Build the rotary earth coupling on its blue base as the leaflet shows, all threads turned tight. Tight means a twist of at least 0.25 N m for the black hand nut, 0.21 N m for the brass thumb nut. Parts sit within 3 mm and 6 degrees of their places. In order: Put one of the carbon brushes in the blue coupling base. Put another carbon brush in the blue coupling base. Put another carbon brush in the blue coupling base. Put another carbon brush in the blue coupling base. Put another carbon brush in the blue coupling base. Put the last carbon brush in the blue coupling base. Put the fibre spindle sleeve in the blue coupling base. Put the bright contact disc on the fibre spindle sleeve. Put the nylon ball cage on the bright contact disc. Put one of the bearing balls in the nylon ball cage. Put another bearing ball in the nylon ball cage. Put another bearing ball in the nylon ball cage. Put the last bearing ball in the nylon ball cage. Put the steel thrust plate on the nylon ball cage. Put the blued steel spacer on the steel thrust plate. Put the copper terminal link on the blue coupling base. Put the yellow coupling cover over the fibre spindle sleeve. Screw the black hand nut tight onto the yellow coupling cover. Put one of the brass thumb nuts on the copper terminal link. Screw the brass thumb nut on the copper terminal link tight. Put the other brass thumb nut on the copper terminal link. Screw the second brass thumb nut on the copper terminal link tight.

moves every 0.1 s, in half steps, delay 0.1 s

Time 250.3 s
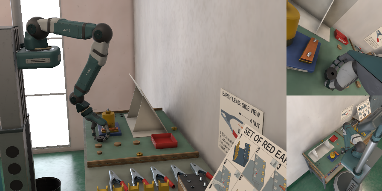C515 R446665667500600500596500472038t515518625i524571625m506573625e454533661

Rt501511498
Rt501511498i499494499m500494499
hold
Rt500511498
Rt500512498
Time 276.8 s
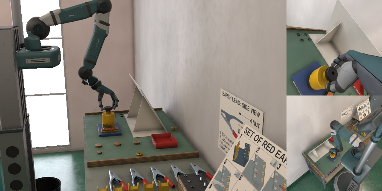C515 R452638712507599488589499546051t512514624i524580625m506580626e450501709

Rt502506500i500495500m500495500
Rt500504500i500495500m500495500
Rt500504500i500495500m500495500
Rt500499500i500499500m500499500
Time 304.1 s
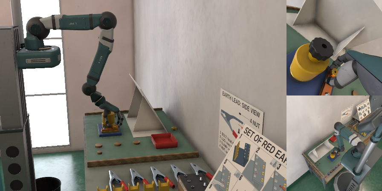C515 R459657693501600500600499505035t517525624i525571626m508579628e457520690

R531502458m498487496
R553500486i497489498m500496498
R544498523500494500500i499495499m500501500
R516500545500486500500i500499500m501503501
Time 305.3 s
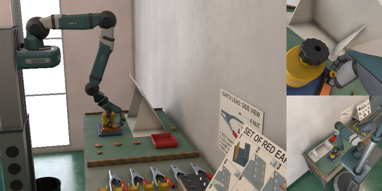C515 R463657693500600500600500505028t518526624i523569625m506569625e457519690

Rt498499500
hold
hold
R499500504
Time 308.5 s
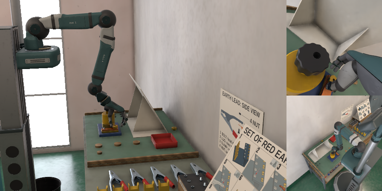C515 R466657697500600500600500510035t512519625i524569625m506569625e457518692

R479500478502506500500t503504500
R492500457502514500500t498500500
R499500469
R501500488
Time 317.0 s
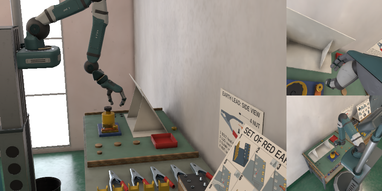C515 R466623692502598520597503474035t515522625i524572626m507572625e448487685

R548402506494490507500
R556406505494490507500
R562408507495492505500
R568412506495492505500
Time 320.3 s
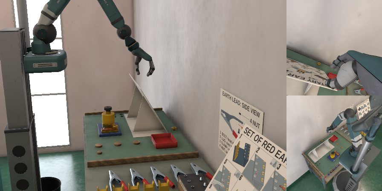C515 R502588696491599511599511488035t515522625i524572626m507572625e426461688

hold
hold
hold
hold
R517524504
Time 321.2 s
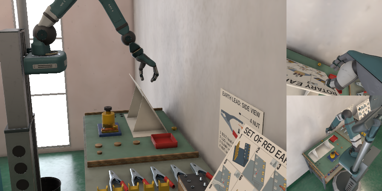C515 R509597697490599511599511489035t515522625i524572626m507572625e435469689

R576578517500498498500
R570586515500498498500
R565590514500498498500
R557596512500498498500
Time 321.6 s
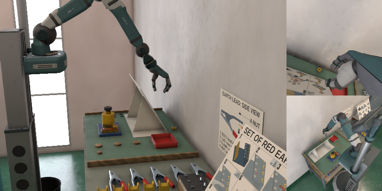C515 R525613701490599511599511491035t515522625i524572626m507572625e451486690

R549600512
R543604510500498498500
R539604510
R535604509
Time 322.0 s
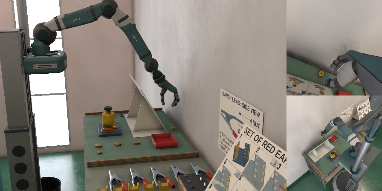C515 R536634703489599511599512492035t515522625i524572626m507572625e461508692

R530598505
R522584503
R516564502
R512534503m500502501
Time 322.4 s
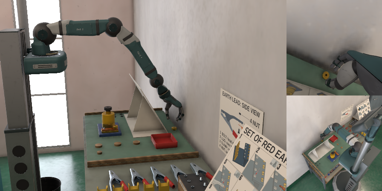C515 R542654704489599511599512492034t515522625i524572626m506570625e465529693

R510512502m500505501
Rm500506501
Rm500507501
R505500503500498502500t501507500i500493500m500498501
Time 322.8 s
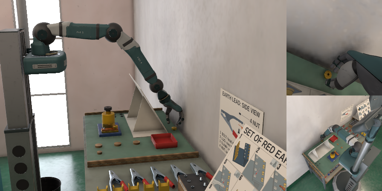C515 R543658704491599511599510492033t515522625i524572626m506567625e465534693

R495500503t500512500i500488500m500496501
R485500502500498502500t500506500i500494500m500495500
R485502503493490502500t500505500i500494500m500494500
R495502503489480503500t500504499i499497499m500497499
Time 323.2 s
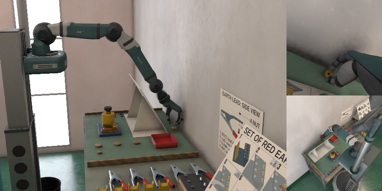C515 R541659704491599511599510493018t515530625i524563626m506564626e465533693

R499506504487476503500t501514495i499491497m500494497
R501510504487476503500t500505499i499496499m500497499
R500510502t501511496i499494498m500494498
R500506500498494501500t502515494i499493498m500492497
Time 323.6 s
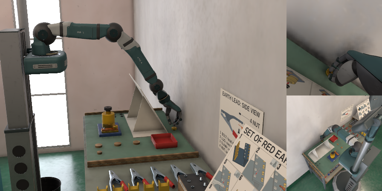C515 R541660705488599500599512507003t515539622i523556624m506558624e465535694

R500502500t500494502i501504501m500503501
R500500500500500500500t499489504i501506502m500506503
hold
R500500500
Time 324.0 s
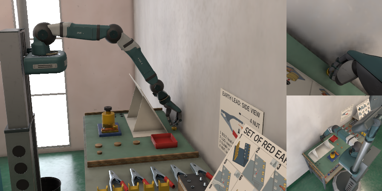C515 R541661705487599499599513509004t516539623i524558625m506558624e465536694

hold
hold
R500504500
R500510500
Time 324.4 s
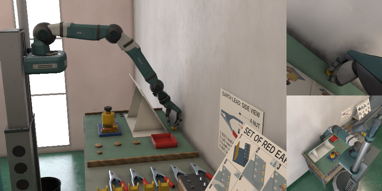C515 R541661705488599499599513509012t515534624i524560625m506560626e465536694

R500510500
R500508498
R498504489500502500500
R495504480
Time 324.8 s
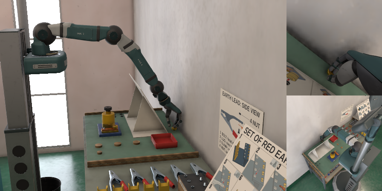C515 R541662705488599499599512509011t515533624i524559625m506560625e465537694

R494504474500504502500i500501501
R495504470500506502500i500502501
R495504470499506504500
R493504469499504504500
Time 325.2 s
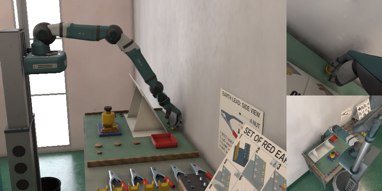C515 R540662700487599499599513506012t515533624i524560626m506560625e465537692

R493504469499504504500
R495504470500504502500i500501500
R497504479500504502500
hold
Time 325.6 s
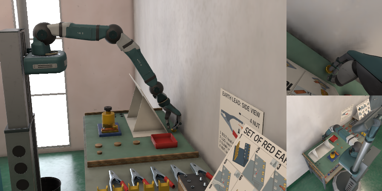C515 R539662695486599499599514503012t515533624i524560625m506560626e465536689

R498498493
R499492496t500494500i500507500m500506500
R505486495502502500500t500489500i500514500m500511500
R511484497502506499500i500510500
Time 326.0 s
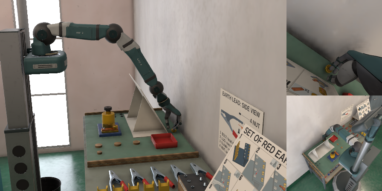C515 R539661694485599500599515503018t515531624i524564625m506563625e465535688

R513492499504508499500i500505500
R513498499504508499500
R508502500i500499500
hold
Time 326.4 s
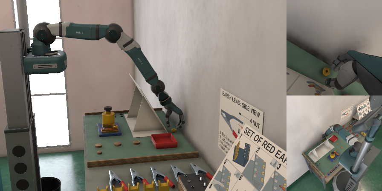C515 R542660694486599503599514498034t515523624i524572625m506571626e465535688

R500500500
hold
hold
R501502504504506499500
R502504509506512499500
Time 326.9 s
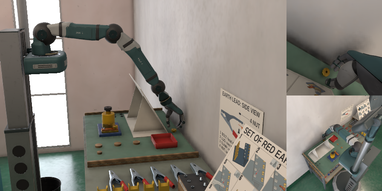C515 R542660694486599503599514497034t515522624i524571625m506571626e465535688

R502512511509514498500
R501518513509514498500
R500526508
R501526504
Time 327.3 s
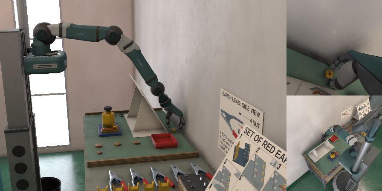C515 R542663697488599511598513489034t515522624i524571625m506571626e465537689

R500518500
hold
hold
Rt500505500i500495500m500495500
hold
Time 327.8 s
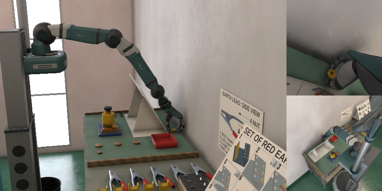C515 R542666697488599511598513489034t515522624i524571625m506571625e465541689

Rt500505500i500494500m500495500
Rt500504500i500494500m500495500
Rt500501500i500499500m500499500
Rt501505499i499498499m500498499
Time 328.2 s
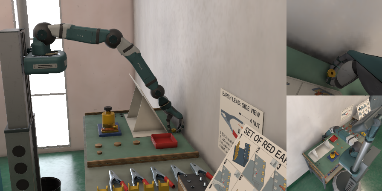C515 R542666697488599511598513489024t515527625i524566626m506566626e465541689

Rt501511497i499496498m500496498
Rt501514496i499494498m500495497
Rt501512497m500495498
Rt501512497i499492498m500494498
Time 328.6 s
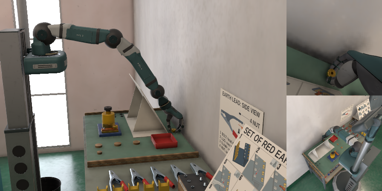C515 R542666697488599511598513489022t515529624i524565625m506565625e465541689

hold
hold
hold
hold
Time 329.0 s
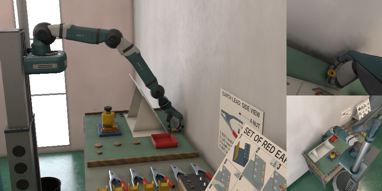C515 R542666697488599511598513489021t515529624i524565625m506565625e465541689

R499476496500502500500
R499452487500504500500
R495428470500506500500
R487418454500508502500
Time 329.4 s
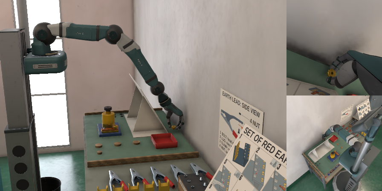C515 R542659695488599511598513487021t515529624i524565625m506565625e465536688

R479414443499510504500
R472414440499510504500
R464416438500512502500
R456420438500512502500
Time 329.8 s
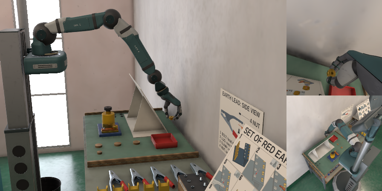C515 R537642684488599512597514480021t515529624i524565625m506565625e463517683

R445428439500512502500
R436434441500512502500
R425442447500512502500
R413452450500512502500
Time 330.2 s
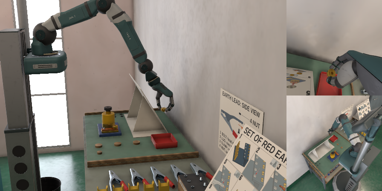C515 R525627672490599513595514472021t515529624i524565625m506565625e457499677

R403466460500510502500
R398480473500508502500
R394498486500508500500
R392512496t503512497
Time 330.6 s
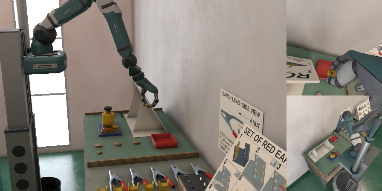C515 R505621665491599514593514465021t515529624i524565625m506565625e448485672

R393524507
R399530517
R403540526
R408546533500496500500
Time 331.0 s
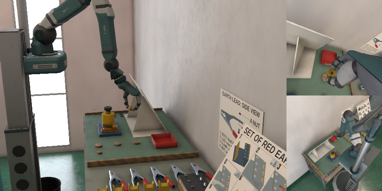C515 R483626668491599514592513463021t516529624i524565625m506565625e446483671

R412552538500494500500
R415554543500492500500
R419558546500490502500
R422560549500486502500
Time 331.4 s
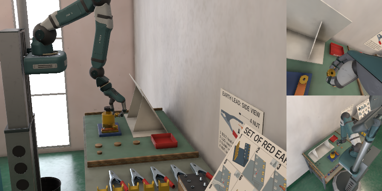C515 R465637676491599513594513468021t516529624i524565625m506565625e453492672

R430558551500486500500
R436556550500484500500
R451548541500486500500
R468538529502490500500
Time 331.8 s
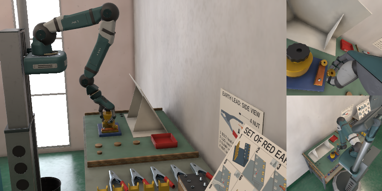C515 R451649686489599512597513478021t516529624i524565625m506565625e461510679

R484522517
hold
Rt501513496
hold
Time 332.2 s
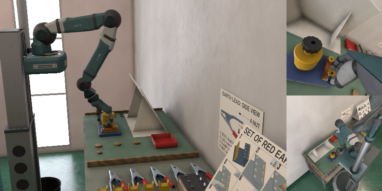C515 R448653689489599512597513481021t516529624i524565625m506565625e464518683

R500500500
R502504500
R502510500500498500500
R502512500
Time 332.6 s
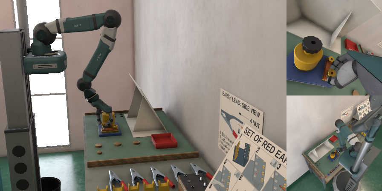C515 R448653689489599512597513481021t515529624i524565625m506565625e464518683

R502512500
R500510500
R498510500
R500506500
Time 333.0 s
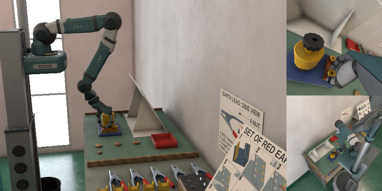C515 R448656689489599512597513482021t515529624i524565625m506565625e464521683

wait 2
Rt501510498i499495499m500496499
R500502500500500500500t500503500i500498500m500499500
Rt500499500i500501500m500501500
R500500500498498500500t500497500i500503500m500503500
R500500502494488492500m500503500
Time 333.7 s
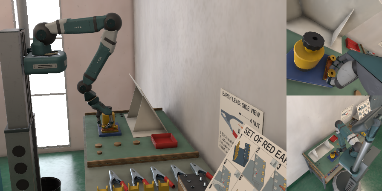C515 R448656689489599512597513482024t515527624i525565625m506565625e464522683

R499500504489478487500i500502500
R497498505485476484500
R498498508487476485500t500501500i500501500
R498500524492476490500m500501500
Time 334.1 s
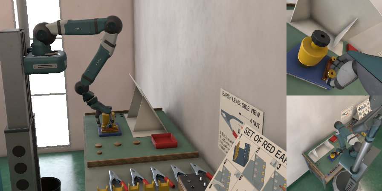C515 R448656689497600502600503496028t515525624i525568625m506568625e465525685

R496500540497478495500t501500500
R484500533500486500500t500499500
R471500509500496500500t500499500
R476500480500508500500i499501500
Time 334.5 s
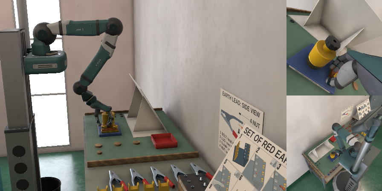C515 R446656695500600499600500508029t515525624i524568625m506569625e465528692

R490500456500518500500
R495502445500524500500
R500502442502524500500m498489498
R526500461500516502500i498493499m499490498
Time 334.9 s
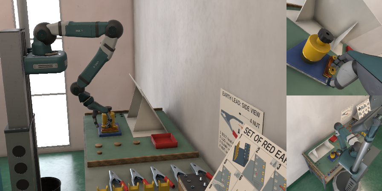C515 R445656687501600500600499497035t515525624i525578626m507572626e465530685

R553500486500504502500i498489498m500497499
R545500517500492500500i500496499m500501500
R519500540500484500500
R504500552500480500500i500501501
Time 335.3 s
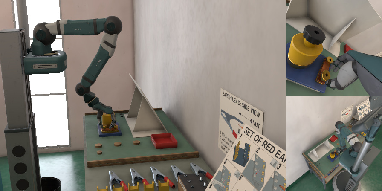C515 R452656687500600500600500496031t509521624i523568625m506568625e465525681

R497500555500480500500t510505500
R473500537500486498500t513512500
R448500510t509513499
R454500478502508500500t502504500
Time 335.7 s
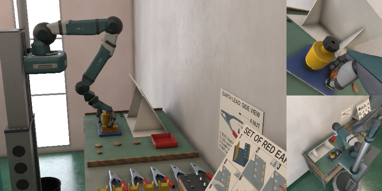C515 R448656695500600499600500508029t516524624i523569626m506569625e465526692

R479500458502518500500t498499500
R492502447500524500500
R499502444500524502500m499489498
R525502459t499499500m500490498
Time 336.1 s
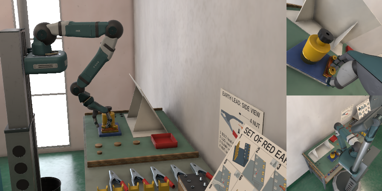C515 R445656688501600500600499496035t516525624i525577627m506572626e465530685

R553500484i498490498m500498499
R547500518500492500500i500496499m500501500
R521500542500482500500i500500499
R503500554500478500500i500501500
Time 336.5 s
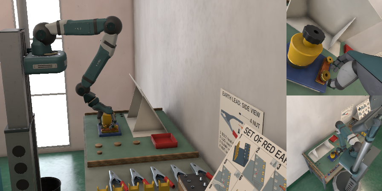C515 R452656687500600500600500496032t509521624i523568625m506568625e465525681

R495500554500480498500t510505500
R473500537500486498500t513512500
R448500510t508513499
R456500479502508500500t501503500
